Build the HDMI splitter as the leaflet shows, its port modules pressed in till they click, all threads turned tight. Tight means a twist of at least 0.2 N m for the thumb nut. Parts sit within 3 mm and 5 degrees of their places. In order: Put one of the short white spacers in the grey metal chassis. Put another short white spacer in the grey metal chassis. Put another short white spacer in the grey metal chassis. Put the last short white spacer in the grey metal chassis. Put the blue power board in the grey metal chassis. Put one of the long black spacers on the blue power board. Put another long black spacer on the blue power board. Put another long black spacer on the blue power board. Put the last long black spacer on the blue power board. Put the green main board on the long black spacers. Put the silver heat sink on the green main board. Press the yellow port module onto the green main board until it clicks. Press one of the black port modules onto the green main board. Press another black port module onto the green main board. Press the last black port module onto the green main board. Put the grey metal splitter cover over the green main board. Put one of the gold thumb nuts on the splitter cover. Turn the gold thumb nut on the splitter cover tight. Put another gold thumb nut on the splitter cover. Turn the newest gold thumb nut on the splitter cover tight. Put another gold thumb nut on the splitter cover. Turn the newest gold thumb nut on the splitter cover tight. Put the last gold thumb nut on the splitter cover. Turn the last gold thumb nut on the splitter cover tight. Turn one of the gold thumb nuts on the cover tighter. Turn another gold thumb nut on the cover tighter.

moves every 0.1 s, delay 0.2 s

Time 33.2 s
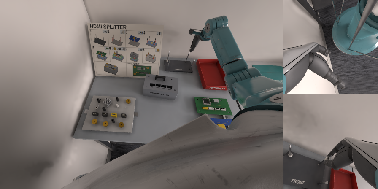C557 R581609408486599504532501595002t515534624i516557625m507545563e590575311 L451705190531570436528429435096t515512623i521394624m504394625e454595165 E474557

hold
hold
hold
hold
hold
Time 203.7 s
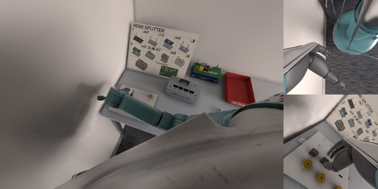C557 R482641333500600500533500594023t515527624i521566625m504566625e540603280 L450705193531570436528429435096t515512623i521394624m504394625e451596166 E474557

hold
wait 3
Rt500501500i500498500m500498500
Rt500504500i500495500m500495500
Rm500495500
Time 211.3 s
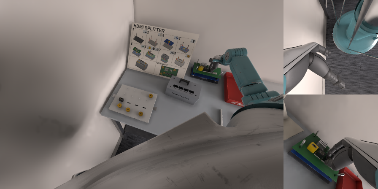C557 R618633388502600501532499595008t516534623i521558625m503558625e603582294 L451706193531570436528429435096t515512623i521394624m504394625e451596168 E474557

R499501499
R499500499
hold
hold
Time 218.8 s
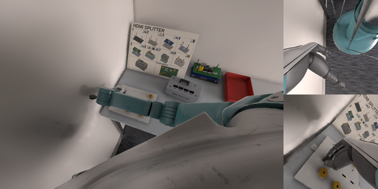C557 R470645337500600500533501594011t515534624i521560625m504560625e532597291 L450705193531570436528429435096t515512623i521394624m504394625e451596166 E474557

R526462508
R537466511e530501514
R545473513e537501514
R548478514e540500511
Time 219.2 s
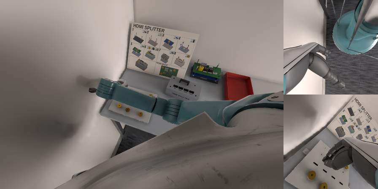C557 R476631339499600500533500594011t515533624i522559626m504560626e537597294 L450705193531570436528429435096t515512623i521394624m504394625e451596166 E474557

R550483515e541499508
R551486516e543497506
R552488516e543496504
R552489516e544494502
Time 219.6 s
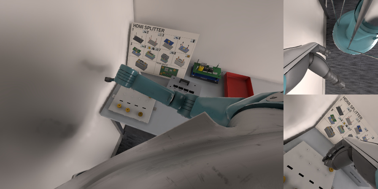C557 R495621345499600500533501594011t515533624i522559626m504560626e553597299 L450705193531570436528429435096t515512623i521394624m504394625e451596166 E474557

R552491515e544492499
R552492515e545489497
R553494516
R553495516
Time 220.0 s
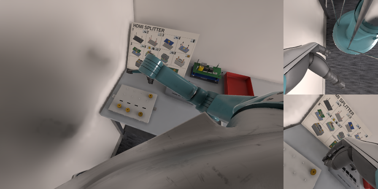C557 R517617351499600500533501594011t515533624i522559626m504560626e572594300 L450705193531570436528429435096t515512623i521394624m504394625e451596166 E474557

R553496516
R553497516501501499500
R553498516
R553498516e537477487
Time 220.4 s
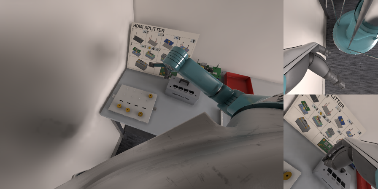C557 R540614358499600499533501594011t515533624i522559626m504560626e591588297 L450705193531570436528429435096t515512623i521394624m504394625e451596166 E474557

R553499516e535476487
R553500516
R553501515
R553501515
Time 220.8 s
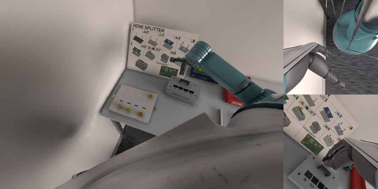C557 R559614364500600500533500594011t515533624i522559626m504560626e606579291 L450705193531570436528429435096t515512623i521394624m504394625e451596166 E474557

R553503516
R553504516t502515495i499490496m500494497
R553505516
R552507515
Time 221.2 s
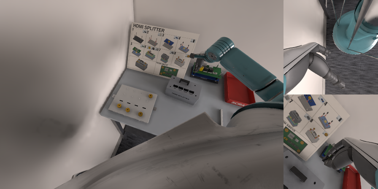C557 R582614371500600500534500594011t515533624i522559626m504560626e615572286 L450705193531570436528429435096t515512623i521394624m504394625e451596166 E474557

R552509515
R551512515
R547515514
R539519512
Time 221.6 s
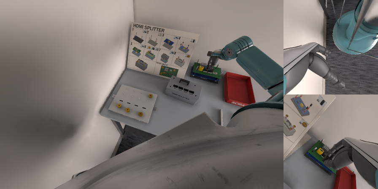C557 R607617378500600500534500594011t516533624i521559625m504559625e618569284 L450705193531570436528429435096t515512623i521394624m504394625e451596166 E474557

R527519508
R515517505
R506512502
hold
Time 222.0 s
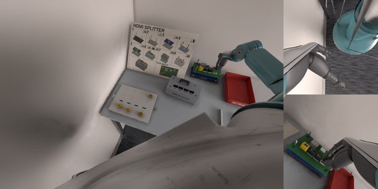C557 R623624383500600500534500594011t516533624i521559625m504559625e616568288 L450705193531570436528429435096t515512623i521394624m504394625e451596166 E474557

hold
hold
hold
R500504500500499500500
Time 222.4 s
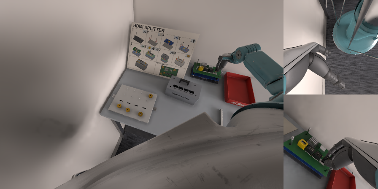C557 R625627384500600500534500594011t516533624i521559625m504559625e616569289 L450705193531570436528429435096t515512623i521394624m504394625e451596166 E474557

R500508501499499501500
R500509501
R500507501
R500506500
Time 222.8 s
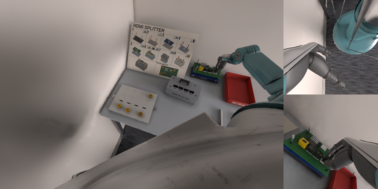C557 R625629384500600500533501594011t516533624i521559625m504559625e615569289 L450705193531570436528429435096t515512623i521394624m504394625e451596166 E474557

R500505500
hold
hold
R500503499
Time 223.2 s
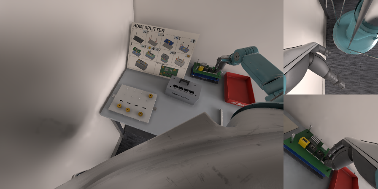C557 R625631384499600500533500594010t516533624i521559625m504559625e614570290 L450705193531570436528429435096t515512623i521394624m504394625e451596166 E474557

hold
R500504499t502520493i499487495m501493497
R500506499t504535483i498477489m501488494
R500508498t507548470i498468482m501482491
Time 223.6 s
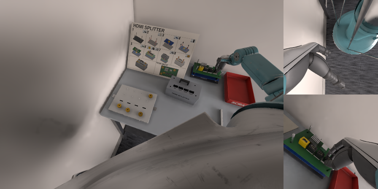C557 R625631384499600500533500594010t516533624i521559625m504559625e614570290 L450705193531570436528429435096t515512623i521394624m504394625e451596166 E474557

R500511498t508548469i497467481
R500513498
R500515497
R500517497
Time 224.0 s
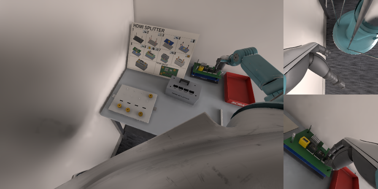C557 R625632385500600501533500594009t516535624i521559625m504559625e614571290 L450705193531570436528429435096t515512623i521394624m504394625e451596167 E474557

R500519497
R500521496
R500523496
R499523496
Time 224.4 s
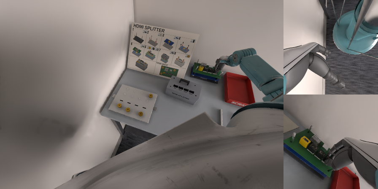C557 R625633385500600501533499594008t516535623i521559625m504559625e614572291 L451706193531570436528429435096t515512623i521394624m504394625e451596167 E474557

hold
hold
R500517497
R500511497
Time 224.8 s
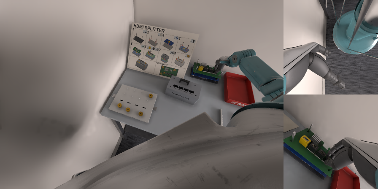C557 R626633385500600502533498595008t516535623i521559625m504559625e614572291 L451706193531570436528429435096t515512623i521394624m504394625e451596168 E474557

R500505498
R500501499e503495500
R500500499
hold
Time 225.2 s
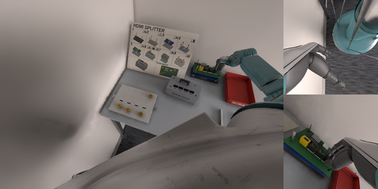C557 R625633384499600500533500594009t516535623i521559625m504559625e614571290 L450705193531570436528429435096t515512623i521394624m504394625e451596166 E474557

hold
Rt503527489i499482493m500490496
Rt500499500i500499500m500499500
Ri500501500m500501500
Rt500499500i499501500m500501500
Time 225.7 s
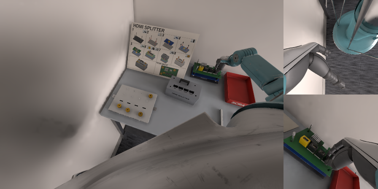C557 R625633384499600500533500594010t516535624i522559626m504559626e614570290 L450705193531570436528429435096t515512623i521394624m504394625e451596166 E474557

Rt500499499i499502499m500502499
Rt500498499i500502499m500502499
R500500500t500494500i500506499m500506499
Rt500495501i500506500
